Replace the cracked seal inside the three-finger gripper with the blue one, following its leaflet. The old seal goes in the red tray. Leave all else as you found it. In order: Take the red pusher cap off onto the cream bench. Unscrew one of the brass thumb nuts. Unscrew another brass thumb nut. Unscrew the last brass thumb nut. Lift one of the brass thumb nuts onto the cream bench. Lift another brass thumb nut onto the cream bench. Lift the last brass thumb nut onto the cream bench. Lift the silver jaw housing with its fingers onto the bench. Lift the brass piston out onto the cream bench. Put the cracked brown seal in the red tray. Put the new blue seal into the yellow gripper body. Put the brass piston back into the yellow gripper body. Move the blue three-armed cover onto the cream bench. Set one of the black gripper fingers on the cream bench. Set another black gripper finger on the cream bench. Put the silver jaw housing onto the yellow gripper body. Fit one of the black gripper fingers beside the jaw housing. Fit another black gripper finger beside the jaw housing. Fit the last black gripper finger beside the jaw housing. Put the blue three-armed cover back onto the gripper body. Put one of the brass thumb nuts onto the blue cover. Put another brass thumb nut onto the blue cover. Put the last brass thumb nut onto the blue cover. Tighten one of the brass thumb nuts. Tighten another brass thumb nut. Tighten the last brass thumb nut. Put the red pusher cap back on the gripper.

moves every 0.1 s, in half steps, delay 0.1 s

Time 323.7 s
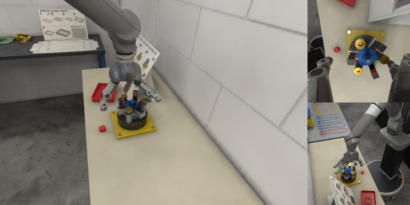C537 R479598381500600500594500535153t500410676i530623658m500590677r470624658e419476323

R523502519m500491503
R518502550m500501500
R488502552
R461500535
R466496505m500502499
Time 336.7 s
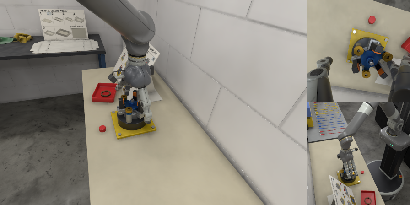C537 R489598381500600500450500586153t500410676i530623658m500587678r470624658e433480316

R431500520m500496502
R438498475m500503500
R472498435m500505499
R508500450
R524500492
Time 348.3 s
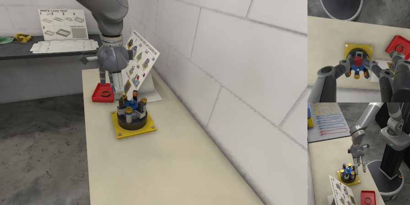C537 R473582383499600501463499593021t500475675i530595676m500519678r470595676e422472312

R553526524501510498500
R527540513501506498500
R511538505
R504530500
R501524498
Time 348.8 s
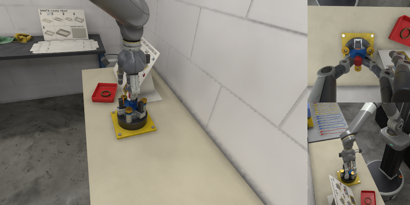C537 R483590388499600501470498595021t500475675i530595676m500519678r470595676e429479317

R498520499
R500518500
R500516500
R500514500
hold
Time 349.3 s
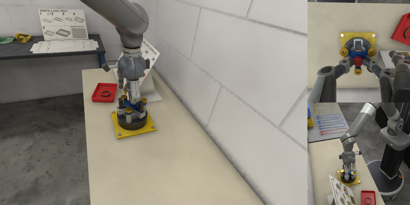C537 R483594388500600502470498595021t500475675i530595676m500519678r470595676e430479318

hold
R500506500
R500500500t500514495m500478491
Rt500505499m500492498
Rt500499500m500501500
Rt500498500m500502500
Rt500497500m500503500
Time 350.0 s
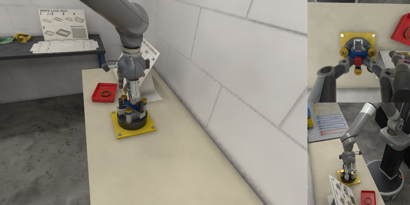C537 R483594388499600502470498595025t500473676i530595676m500521678r470595676e430479318

R500500500t500496500m500503500
Rm500503500
Rt500499500i500510495m500504500r500510495
Ri500519489m500504500r500517491
Ri500520488r500517490
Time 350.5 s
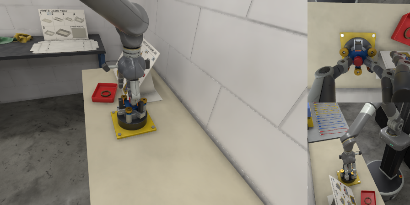C537 R483594388499600502470498595033t500470676i530604672m500526678r470604672e430479318

R500496500i500516489r500516489
R500476500i500509494
R500454500t500496500i500506496m500504500r500508494
R496434495t500494500i500504497m500506500r500506496
R490424489t500496500i500503497m500504500r500505496
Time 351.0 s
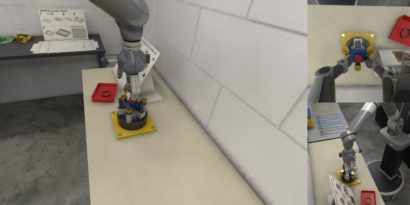C537 R483585388500600502470498595040t500467676i530622659m500531678r470621660e427476315

R485430483t500490500i500502498m500510500
R482442479t500496500i500505496m500504500
R481456478497500501500t500489500i500503497m500510500r500501499
R479462477t500496500i500503497m500503500
R477466476t500489500m500510500
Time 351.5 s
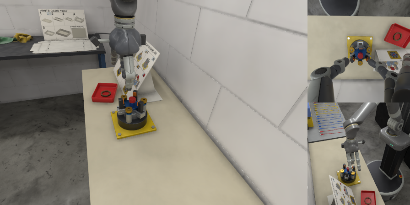C537 R478569382500600501470499595060t500457676i530623658m500541678r470624657e418470309

R477470476497500501500t500483500m500516500
R477472476t500476500i500501499m500523500
R479474477t500480500m500519500
R483476482
R489482488
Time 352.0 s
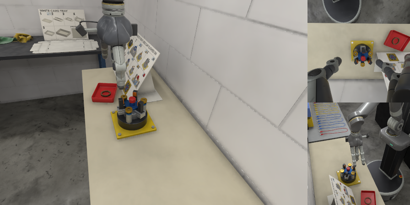C537 R472561376500600501470500595108t500434676i530625657m500565679r470624657e411465303

R496490495
hold
hold
R500500500
hold
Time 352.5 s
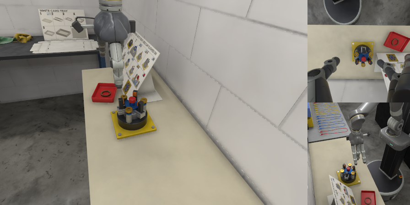C537 R471560375500600500470500595111t500432676i530625657m500566678r470624657e410465302

hold
hold
hold
hold
hold
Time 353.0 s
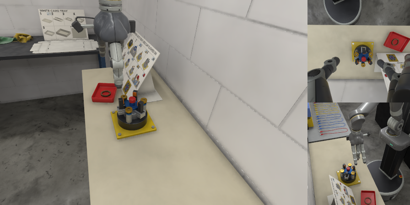C537 R471560375500600500470500595111t500432676i530625657m500566678r470624657e410465302

hold
hold
hold
hold
hold
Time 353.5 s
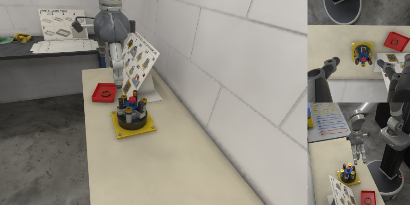C537 R471560375500600500470500595111t500432676i530625657m500566678r470624657e410465302

done
